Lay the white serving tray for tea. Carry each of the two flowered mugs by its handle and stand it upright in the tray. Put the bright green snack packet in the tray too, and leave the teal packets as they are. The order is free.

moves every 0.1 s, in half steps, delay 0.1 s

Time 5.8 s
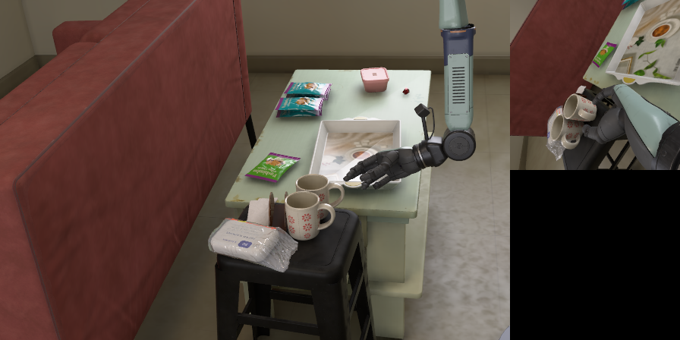C529 R541709605415524454463535586068t519521625i521584625m504624622r488550619l481539593e597597623

hold
R484508493500502500500
R466514485
R451522481
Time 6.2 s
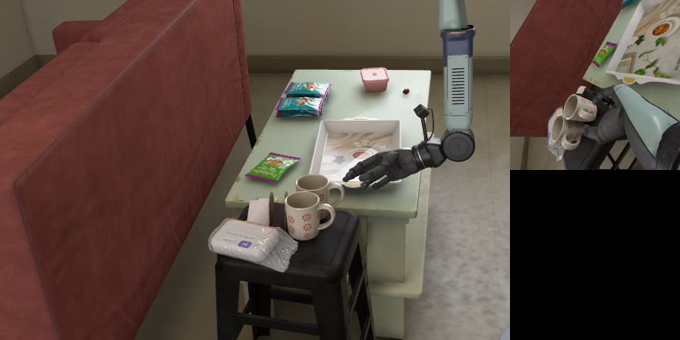C529 R541709605414523454463536586068t519521625i521584625m504624622r488550619l481539593e597598623

R450522481
R457518483
R468514485
R481508490
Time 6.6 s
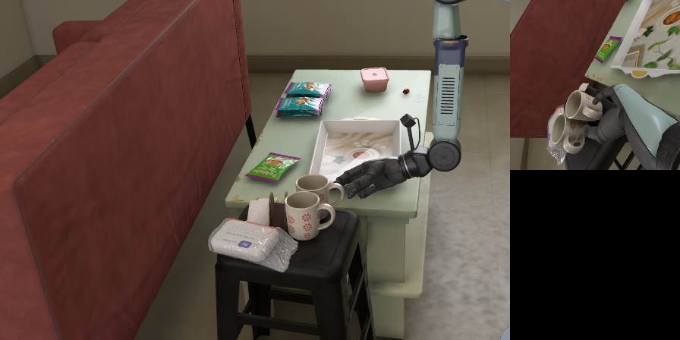C529 R532713601414522454464536586068t519521625i521584625m504624622r488550619l481539593e595602620

hold
hold
hold
Rt500509500i500493500
Rt501522498i501491501
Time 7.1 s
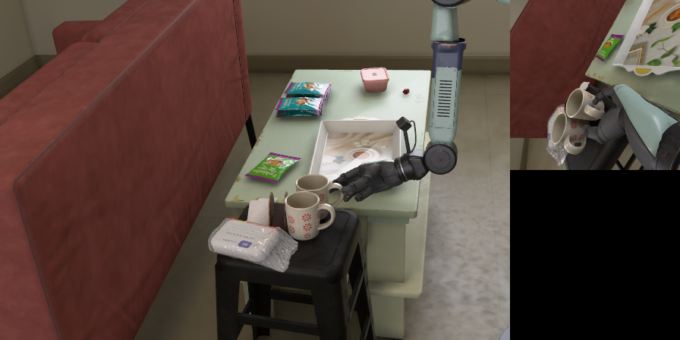C529 R530714601414523454464536586068t519521625i521584625m504624622r488550619l481539593e594603619

Rt501523498i501493502
Rt501517497i501493501
Ri500492501
Rt500508497i499490500
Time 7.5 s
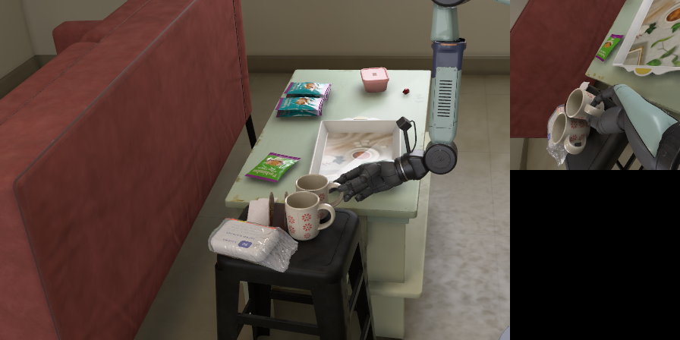C529 R530714601414523454464536586040t520544623i522574627m504624622r488550619l481539593e594603619

Rt500508497i499490500
Rt500509496i499489499
Rt500510495i499488498
Rt500509495
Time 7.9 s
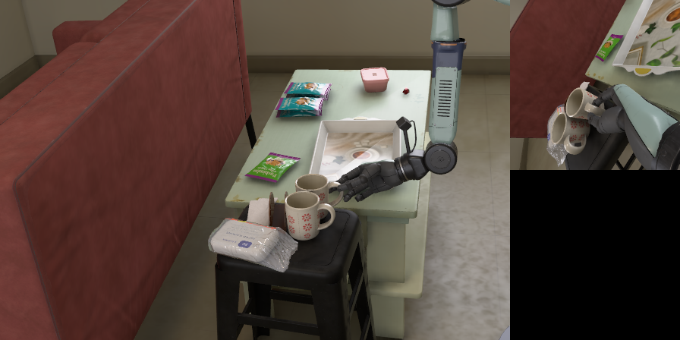C529 R530714601414523454464536586035t520547622i521569628m504624622r488550619l481539593e594603619

hold
R500500500t500510494
Rt500511494i500490498
R500498500
